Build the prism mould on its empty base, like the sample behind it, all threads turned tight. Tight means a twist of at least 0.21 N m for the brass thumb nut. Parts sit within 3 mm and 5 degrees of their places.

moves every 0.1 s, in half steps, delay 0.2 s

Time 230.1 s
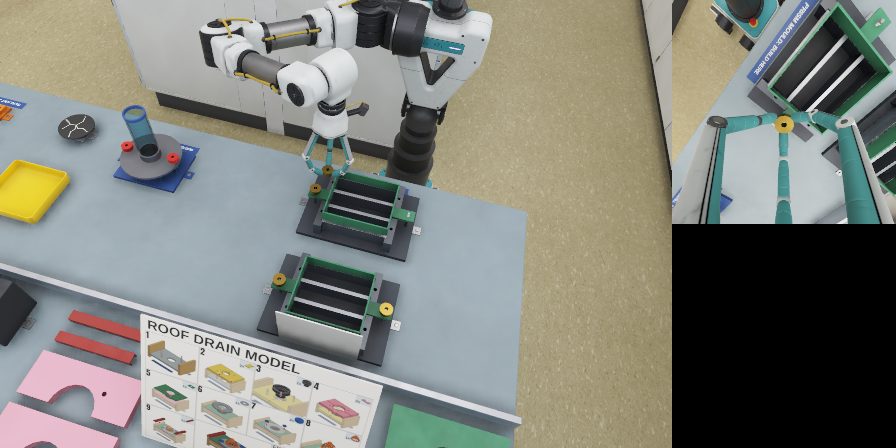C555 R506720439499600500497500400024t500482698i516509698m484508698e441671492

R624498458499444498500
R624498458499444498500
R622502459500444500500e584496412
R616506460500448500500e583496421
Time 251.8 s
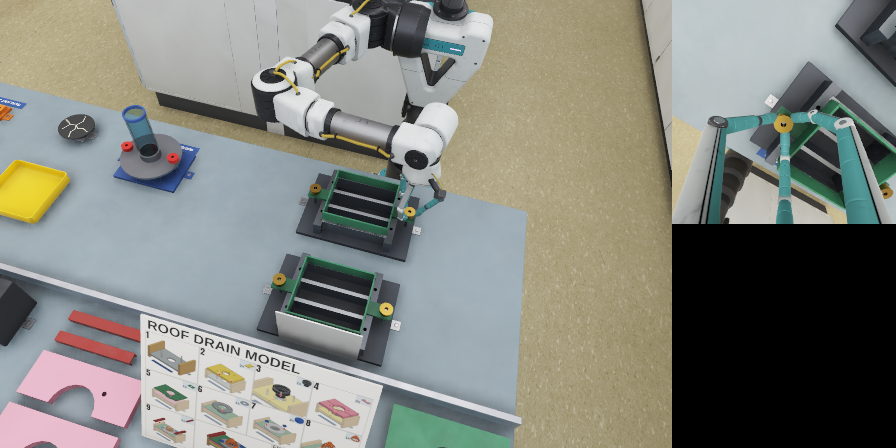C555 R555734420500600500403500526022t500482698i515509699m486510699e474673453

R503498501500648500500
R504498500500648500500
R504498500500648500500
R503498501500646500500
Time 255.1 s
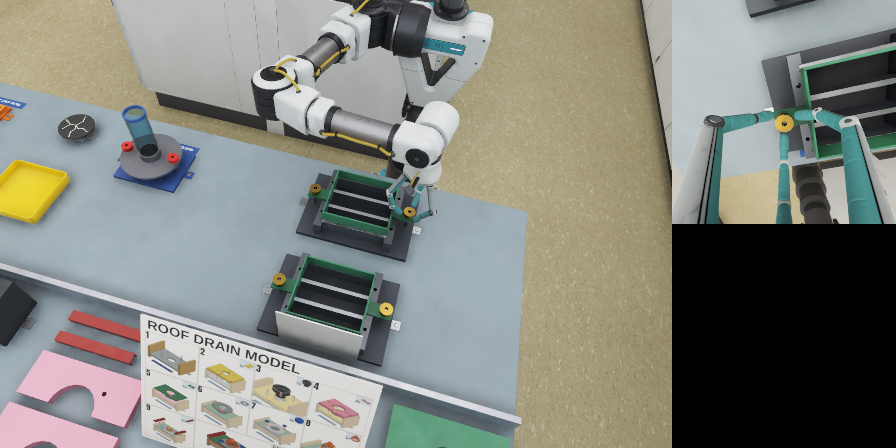C555 R555733420500600500430500571037t500475699i522512699m478513699e474672453

R503498501500360500500
R503498501500360500500
R503498501500360500500
R504498502500362500500
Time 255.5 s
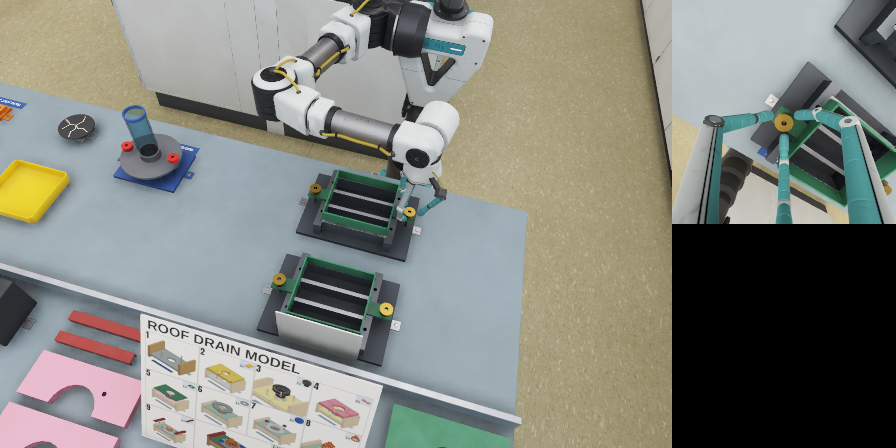C555 R555733420500600500400500494037t500475699i522512699m478513699e474672453

R504498502500362500500
R503498501500360500500
R503498501500360500500t500502500i499499500m501499500
R501500502500360500500t500505498i493496498m506496498
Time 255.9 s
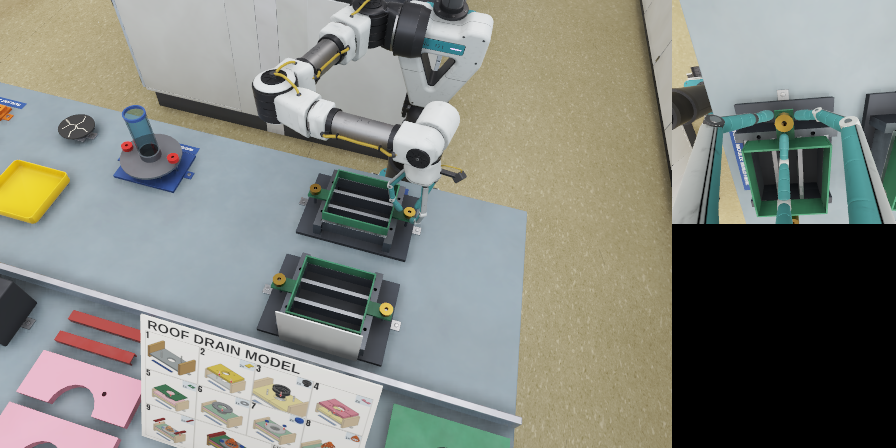C555 R555733420500600500431500428037t500475699i522512699m478513699e474673453

R501502502500360500500t500501500i499499500m501499500e495504503
R501504502500360500500t500506499i493496498m507496498
R503504501500368500500t500498501i503502501m498501501
R503502501500408500500m498501501
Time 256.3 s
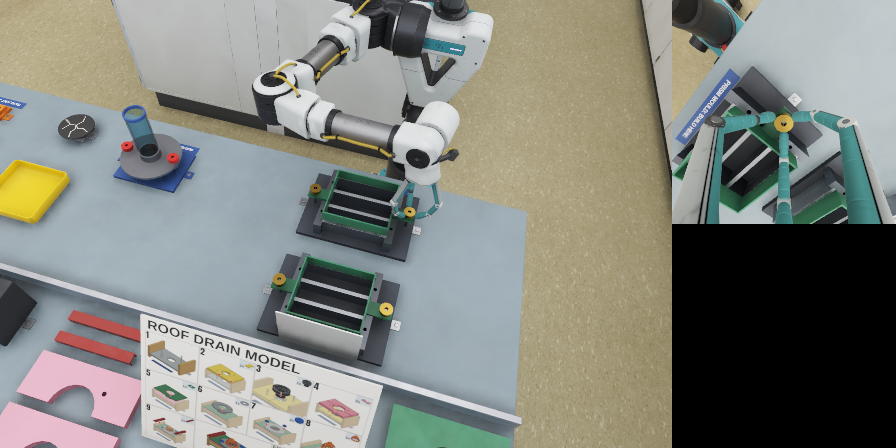C555 R555734420500600500509500400030t500478699i518510699m481511698e474675453

R503500501500454500500
hold
Rt500502500i498499500m502499500
Rt500507500i496498500m504498500
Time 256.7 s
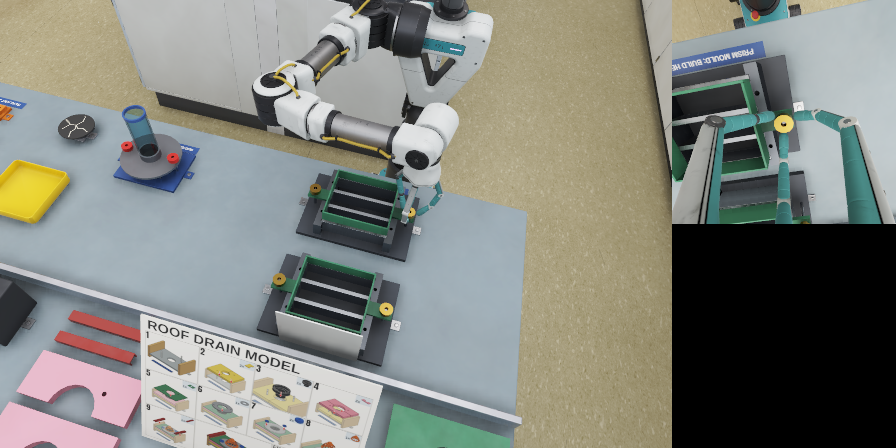C555 R555735420500600500557500418034t500477699i520512699m480511699e474675453

Rt500504500
Rt500504500i496498500m504498500
Rt500499500i496497500m501500500
Rt500504499i495497498m505497498
Rt500514496i484490494m517490494
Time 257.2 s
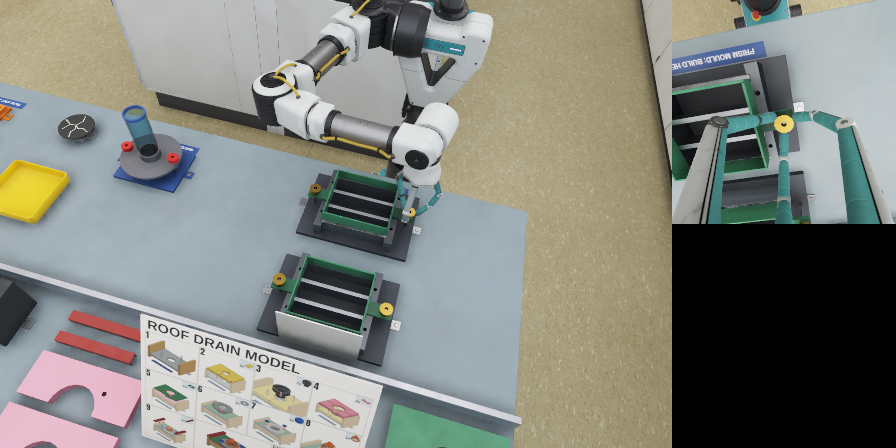C555 R555734420500600500557500418026t500480700i517510700m483510700e474675453

Rt500522492i474485488m527485488
R502498503500506500500t500517494i480488492m521488492
R504498502500546500500t500517494i480487491m520487491
R504498502500590500500i479486491m520486491
R504498502500622500500t500517494m521485491
R504498502500632500500t500518494i478486491
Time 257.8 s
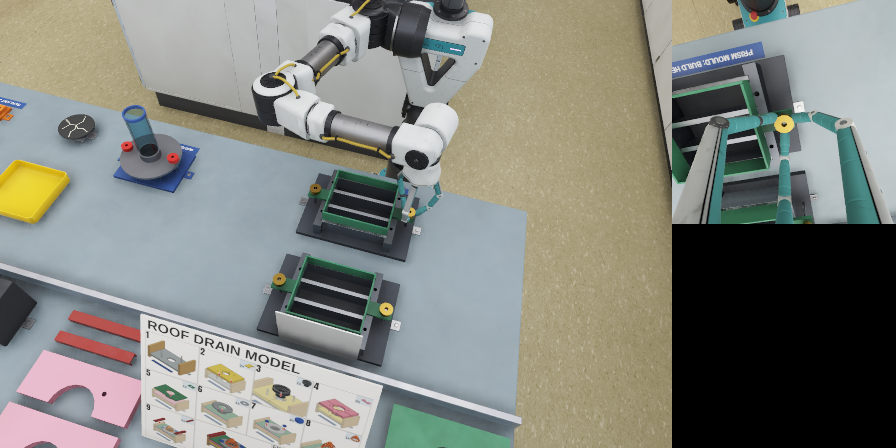C555 R555735420500600500550500414023t500482699i515510699m486510699e474675453

R504498502500634500500i477486490m522484490e499492503
R503498501500636500500t500521492i474484488m525482488
R503498501500636500500t500523491i472482486m528480486
R503498501500636500500
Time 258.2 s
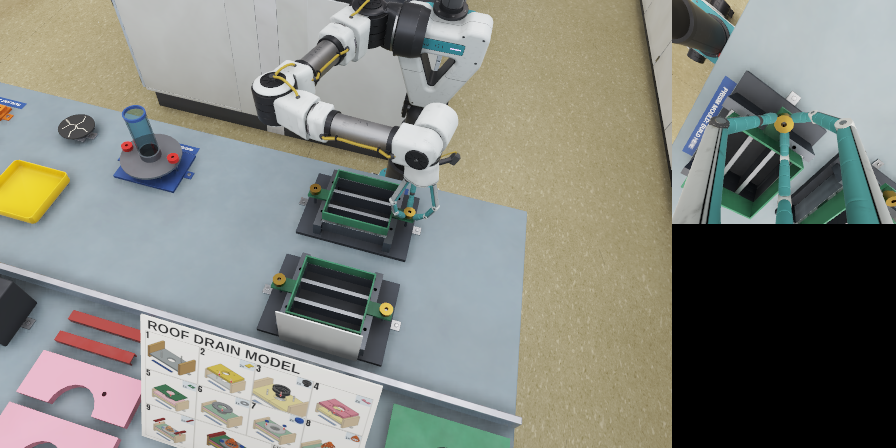C555 R555735420500600500476500403022t500483699i515510699m485510699e474675453

R503498501500636500500i472482487
R503498501500636500500
R503498501500636500500
R503498501500636500500
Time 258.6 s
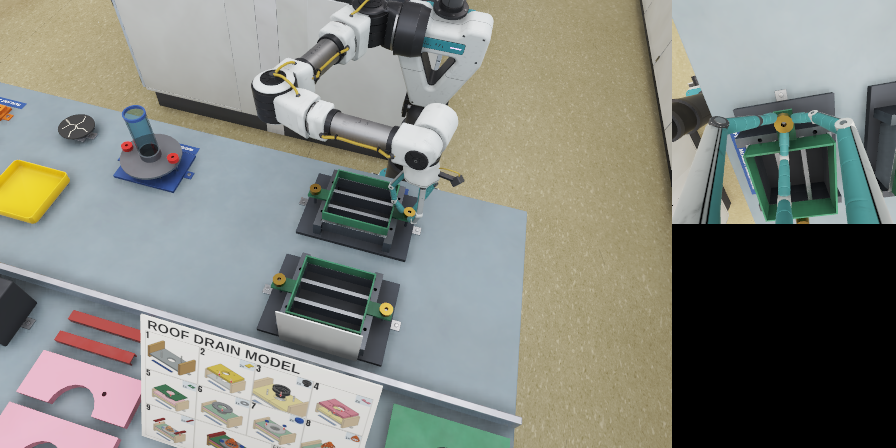C555 R555735420500600500408500462022t500483698i514510698m485509699e474674453

R503498501498636501500e497492502
R503498501498632501500
R503498501500606500500
R503496501500576500500
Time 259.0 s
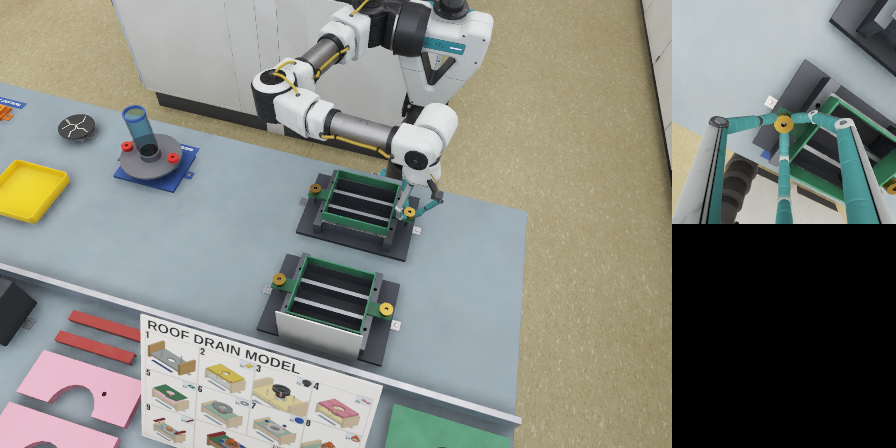C555 R555735420500600500405500533022t500483698i514510699m485509699e474673453

R503496501500554500500
R503496501500548500500i473481487m527480486
R503498501500546500500
R503498501500546500500
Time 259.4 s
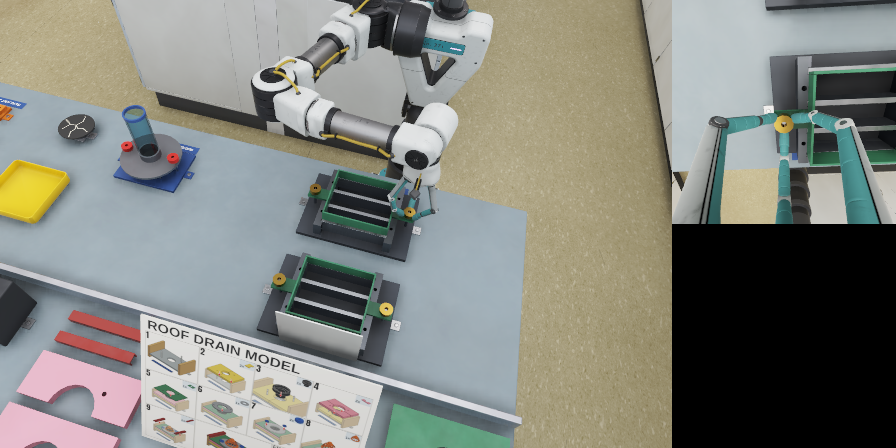C555 R555735420500600500436500577022t500483698i514510699m485509699e474672454

R503496501500544500500
R503496501500544500500
R503496501500544500500
R503496501499546503500
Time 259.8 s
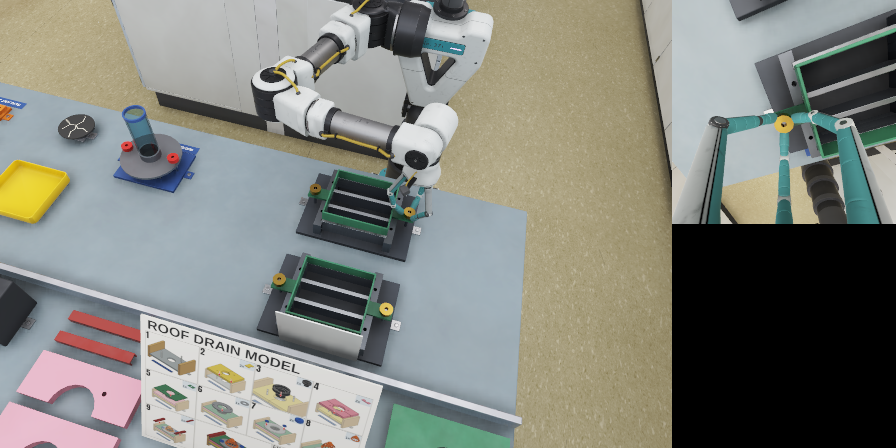C555 R555735420500600500463500593022t500483698i515510699m485509699e474672454

R503498501499546503500
R503498501500542500500
R503496501500530500500
Ri473480487m526479486
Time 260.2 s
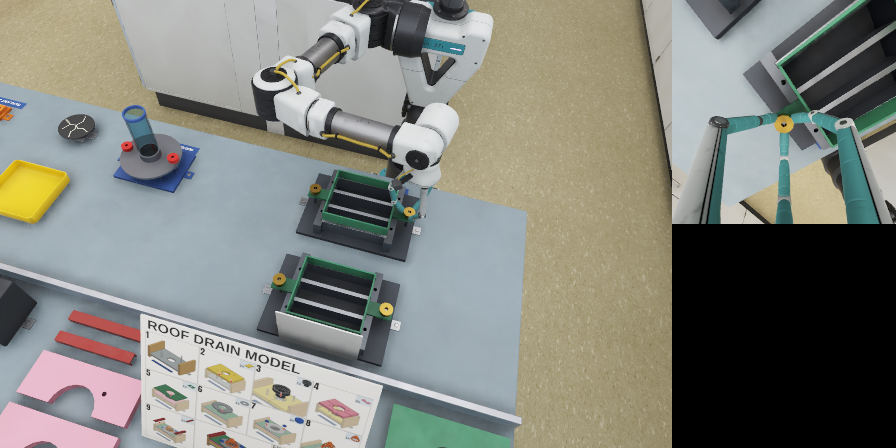C555 R555735420500600500487500599022t500483698i515510699m485509699e474672453

hold
hold
hold
R501496502500512500500
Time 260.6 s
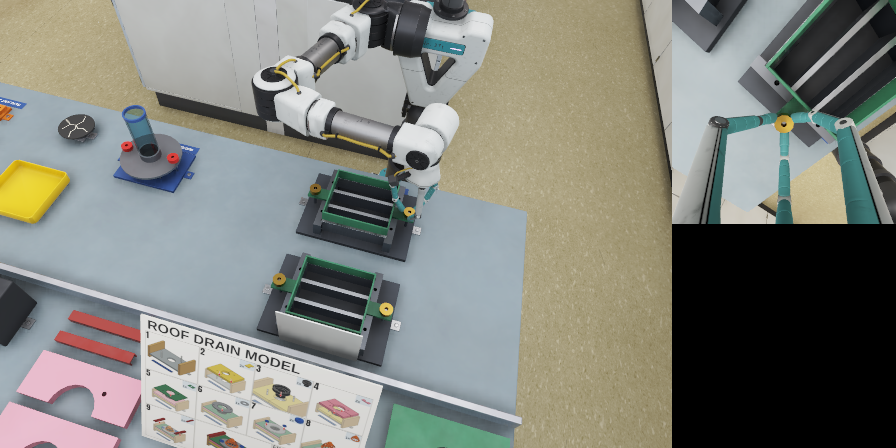C555 R555735420500600500500500600022t500483698i515509699m486509699e474672453

R501496502500524500500
R502498499500534500500
R502498499500536500500t500523492i473481487m526478487e493494504
R503496501498536501500
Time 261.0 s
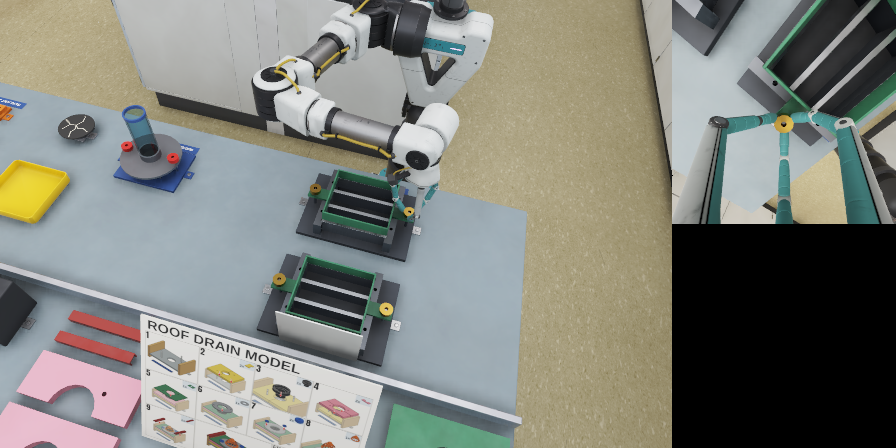C555 R555735420500600500507500600022t500482698i515509699m485509699e474672453

R501496502498536501500
R500496500500536500500
R500498500500536500500
R500498500500526500500i471483487m524477487
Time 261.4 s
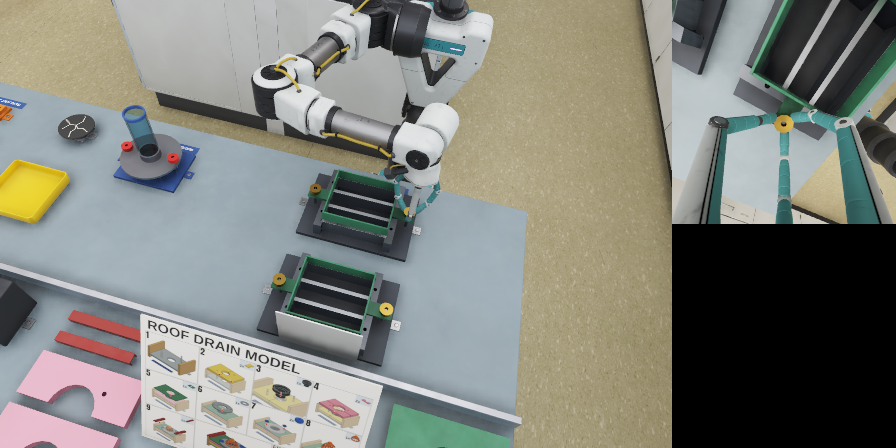C555 R556735420500600500528500596022t500482698i516508699m486509699e474671454

hold
Rm523475487
hold
hold
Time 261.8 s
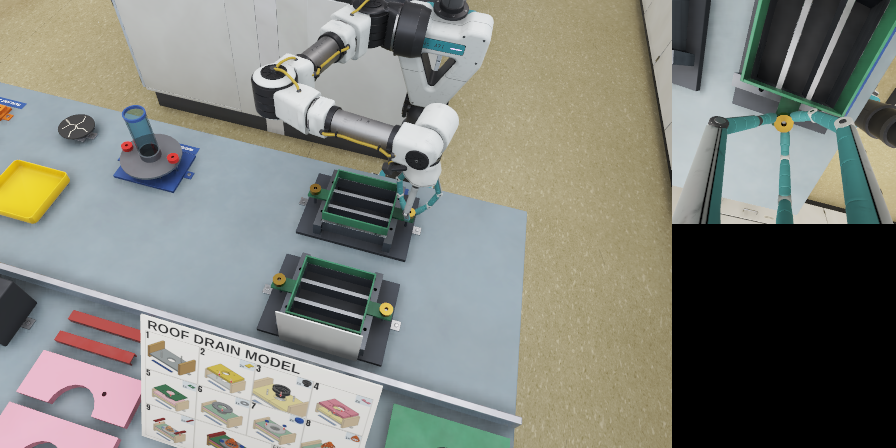C555 R556735420500600500543500590022t500482698i516508699m487510699e474671454

R500496500500510500500i470485487
R500496500500520500500
R500496500498530501500m522474487
R500498500499532503500
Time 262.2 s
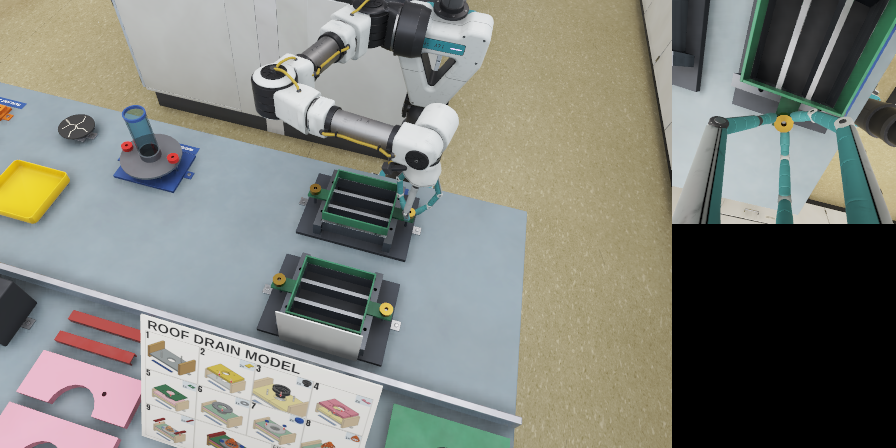C555 R556735420501600500546499589022t500482698i516508699m486510699e474671454

R501498502499532503500
R500496500500532500500
R498496501500532500500i469487487m521472487
R498496501500530500500
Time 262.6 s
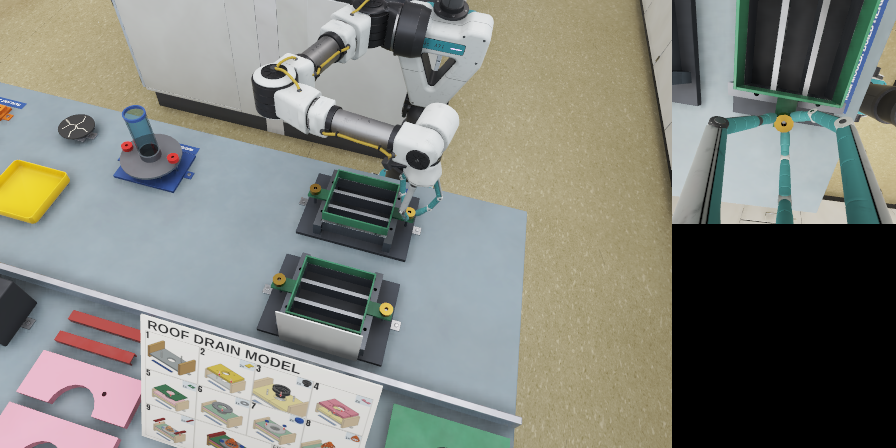C555 R556735420500600500560500580022t500482698i516507699m487510699e474670454

R500498504501522502500i467487486m524485488
Rm525487489
Rm526488488
hold
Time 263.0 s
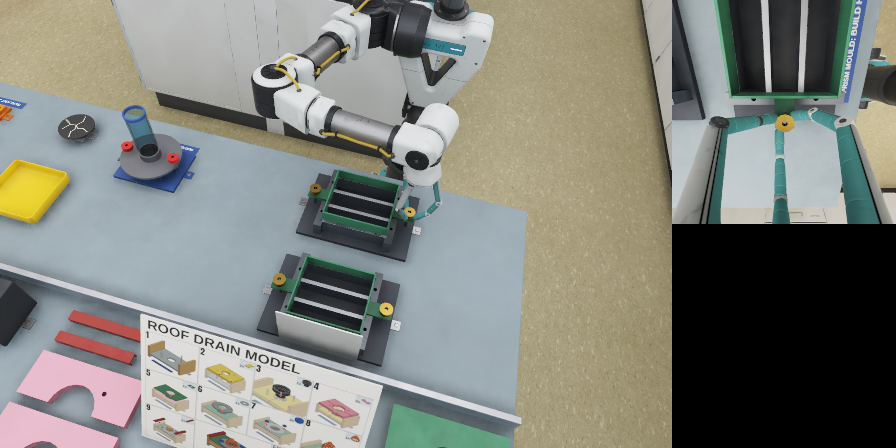C555 R556735420500600500572500569022t500483698i518507699m484501698e474670454

hold
R500498504500512500500i466488485m526488488
R500498504500522500500
R501498506500530500500i465488485m527489488
R500498507500530500500
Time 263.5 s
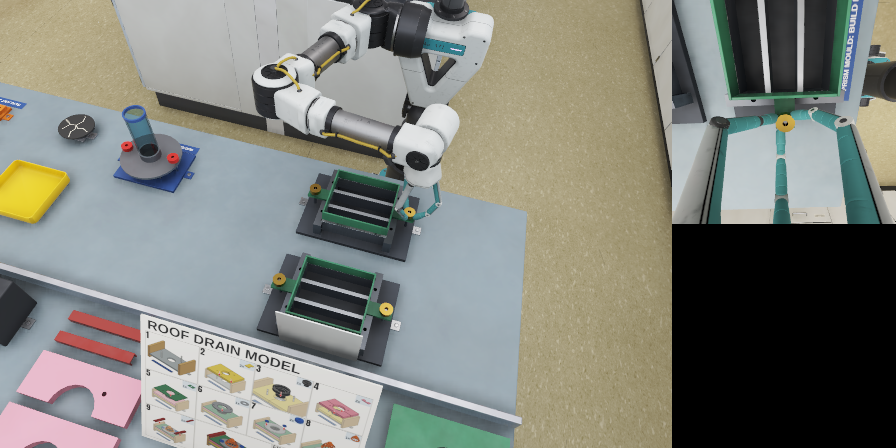C555 R556735420500600500575500567021t500484698i519507699m485503698e474670454

R501498509501522502500
Rt501520492i462491485
R501498509501504502500
Rt501520493i461493485
